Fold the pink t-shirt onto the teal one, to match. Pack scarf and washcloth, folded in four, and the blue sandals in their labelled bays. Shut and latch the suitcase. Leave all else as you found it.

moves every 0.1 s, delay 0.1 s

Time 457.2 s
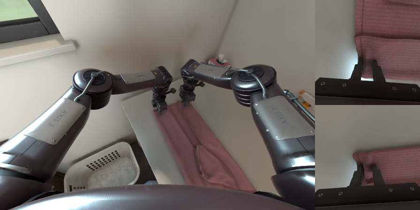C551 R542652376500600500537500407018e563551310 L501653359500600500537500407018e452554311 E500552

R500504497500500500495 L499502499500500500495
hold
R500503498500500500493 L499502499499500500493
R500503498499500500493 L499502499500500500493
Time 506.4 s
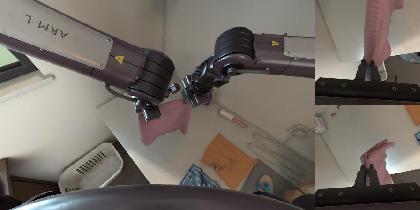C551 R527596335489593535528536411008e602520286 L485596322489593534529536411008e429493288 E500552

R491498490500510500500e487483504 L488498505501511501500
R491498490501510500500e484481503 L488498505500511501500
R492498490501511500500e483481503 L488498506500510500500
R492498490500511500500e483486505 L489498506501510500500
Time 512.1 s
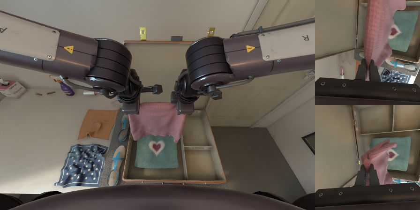C551 R520595328500593538499538407008e587506288 L476595328500593538499538407008e413495283 E500552

hold
hold
hold
hold
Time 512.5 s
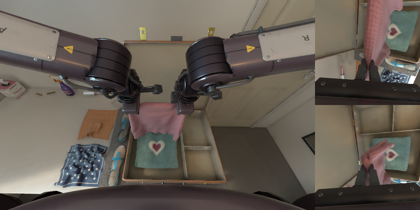C551 R520595328500593538499538407008e587506288 L476595328500593538499538407008e413495284 E500552

hold
hold
hold
hold
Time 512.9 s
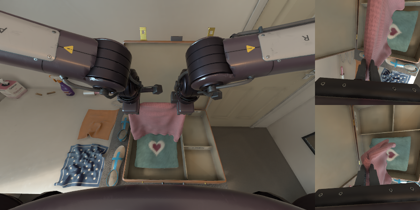C551 R520595328500593538499538407008e587506288 L476595328500593538499538407008e413495284 E500552

hold
hold
hold
R500500504 L500500504
R500500510 L500500510
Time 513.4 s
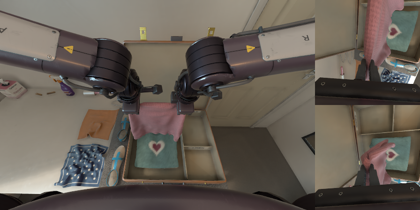C551 R520595329500593538499538407008e587506289 L476595329500593538499538407008e413495284 E500552

R500500515 L499500515
R499500518 L499500518
R499500518 L499501519
R500501518 L499501519
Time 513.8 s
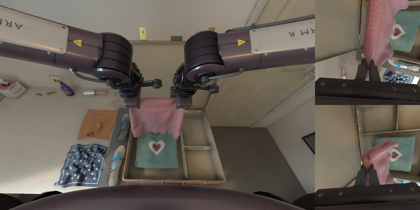C551 R520596337500593537499537407008e586508290 L476596337500593537499537407008e414497286 E500552

R500501517 L500501518
R500502516500501500500 L500501517e507503506
R500502516 L500502516501501500500e507503506
R500502517 L500502516e506504507
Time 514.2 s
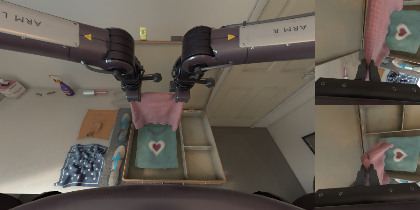C551 R520597345500593537498537407008e584509292 L476597346500593538499538407008e416498288 E500552

R500502517 L499503516
R500503516 L499503516
R500504515e492502505 L500503516
R500504515 L500504516
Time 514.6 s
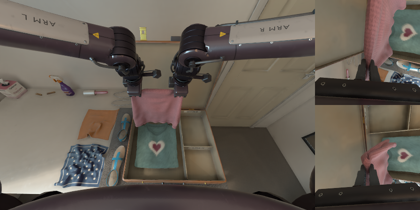C551 R520599352500593537498537407008e582511294 L476599353501593538499538407008e418501291 E500552

R500503515501501500500 L500504515
R500505515 L500505515500501500500
R500507516 L500507517e503516513
R501508517 L500509518e504518514
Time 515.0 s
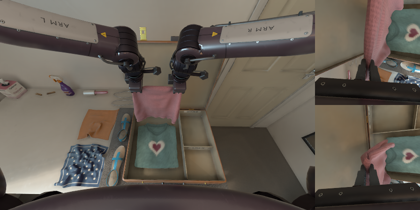C551 R520602360501593538498538407008e579513297 L476602361501593537498537407008e420505295 E500552

R501511517 L499510517
R500512516 L499511516
R500512514 L501512514e507517512
R500513511 L501513510e504520512
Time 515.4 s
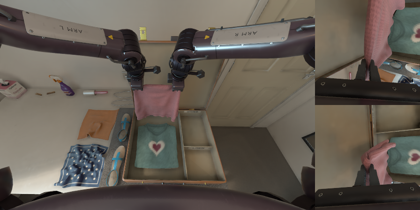C551 R520608368501593538498538407008e576516300 L476608369501593537498537407008e422510299 E500552

R501514507 L500514506e503517510
R501514503 L499515503
R500515500 L499515501
R500517499 L500517499
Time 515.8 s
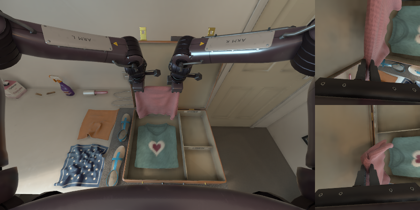C551 R520614370501593538498538407008e574520302 L476614371501593537498537407008e423516302 E500552

R500518498 L500518498
R500518498 L500518498
R500517496 L500517496
R500516493e496507503 L500516493e497519506
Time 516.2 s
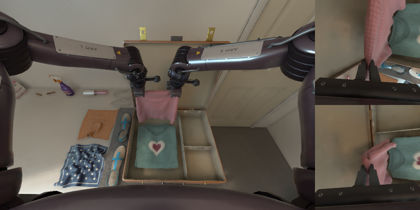C551 R520622370501593538498538407008e574525304 L476622371501593538498538407008e423521304 E500552

R500515488 L499515488e492522505
R500513486 L499514485e492520504
R500513485 L499513485e495515503
R500513485 L499514486
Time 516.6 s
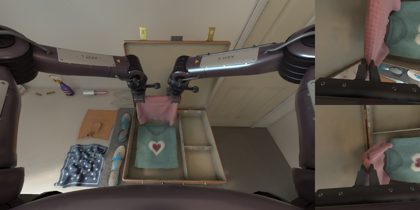C551 R520629365501592538498538408008e574527304 L476629366501593538498538407008e419528306 E500552

R500513485499500500500e503514503 L500513486
R500513485e505518503 L500512485
R500512485e506514501 L500512485499500500500
R500512485e502509501 L500512484
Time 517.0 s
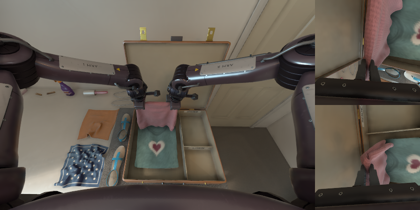C551 R520635359501593537498537407008e577532305 L476635360501593537498537407008e418531306 E500552

R500511484 L499511483
R500511483499501500500 L499511483
R500511483 L499511484
R500512484 L500512484499500501500
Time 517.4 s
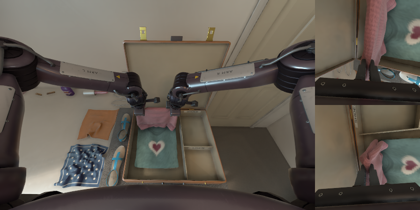C551 R520640352501593536498536407008e578535305 L476640353501593537498537407008e417533306 E500552

R500512485 L500512484
R500512485499500500500 L500512485
R500512484 L500512485
R500511484 L500512484499500500500
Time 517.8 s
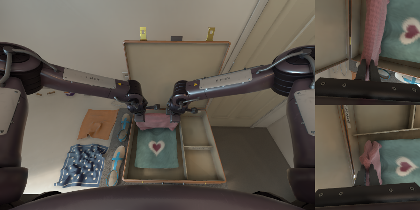C551 R519646346501593536498536407008e578538305 L476646347500593536498536407008e417537307 E500552

R500511484 L499511484
R500512484 L499511484
R500511486499500500500e497505501 L500511485e495516500
R500509487 L500509487499500500500
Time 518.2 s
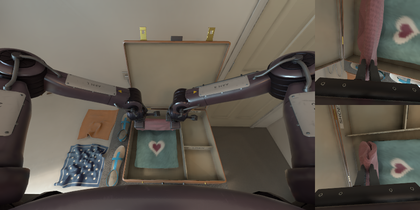C551 R519652340501594535498535406008e577541306 L476651341500594535498535406008e416541307 E500552

R499507489 L499507490
R499505491 L500505492
R500502495
L500500498
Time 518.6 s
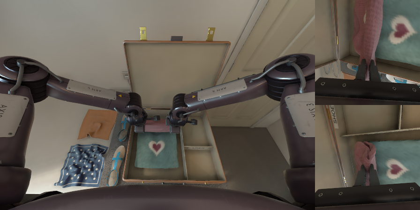C551 R519654337501594535498535406008e577542306 L476654338500594534498534406008e416543307 E500552

hold
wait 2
R500502496 L499502496
R500505493 L499505492
R499508489499501500500 L499508488
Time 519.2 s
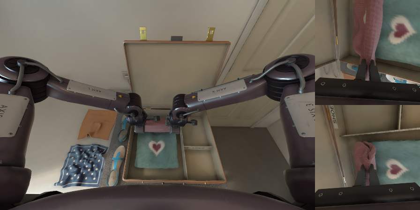C551 R519655336501594535498535406008e577543306 L475655337500594534498534406008e415544307 E500552

R499509487e501513500 L499510487
R499510486e506518499 L499510486
R500510486 L499510486499500500500
R500510487 L499510486e495515498
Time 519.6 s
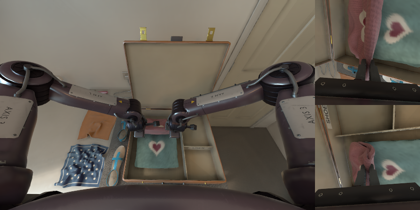C551 R519661331501594534498534406008e578550306 L475660332500594534498534406008e416548307 E500552

R499511487499500501500 L499511486e491520497
R499510487 L498510487
R500509487 L499509487
R500510485 L500510486
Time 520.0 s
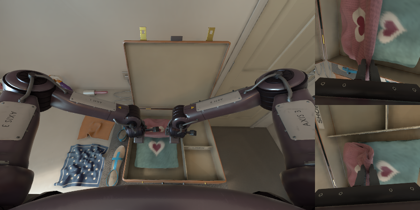C551 R518664326500594533498533406008e578553306 L474664326500594533498533406008e414553306 E500552

R500510486499500500500 L499510486499500500500
R500510486 L499510486
R499510487 L499510487
R499510486499500500500e503516497 L500510486499501500500e497513496
